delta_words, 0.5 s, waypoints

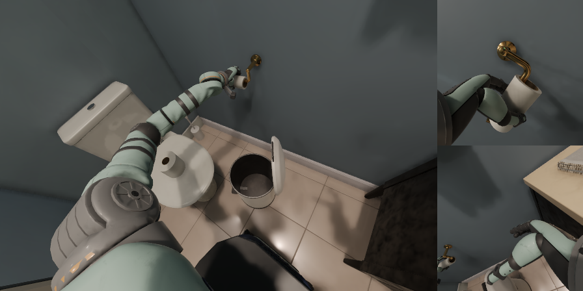R 281 241 98, -57 34 74, 80 44 41, 81, tips 13 -10 103, 18 89 104, 3 90 105. L -47 422 609, 8 88 47, -53 44 -73, 47, tips 13 -11 104, 18 -69 105, 4 -70 105. Camera 1099, -25 81 53, 96 30 0

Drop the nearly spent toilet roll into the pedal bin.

R right 0 tipaway 0 L left 29 up 19 away 21 close 16t500487498i500508499m500505499
